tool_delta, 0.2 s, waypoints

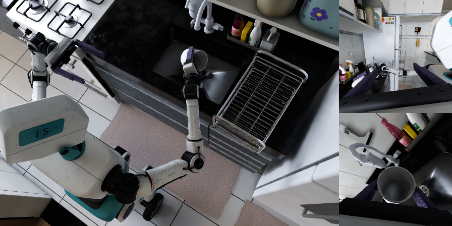R -20 1129 697, 8 43 90, 32 84 -43, 96. L -416 855 519, 89 10 -44, -43 -16 -89, 128. Camera 1229, -12 93 34, 99 13 0

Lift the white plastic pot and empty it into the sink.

R499499501507502518490 L500500500
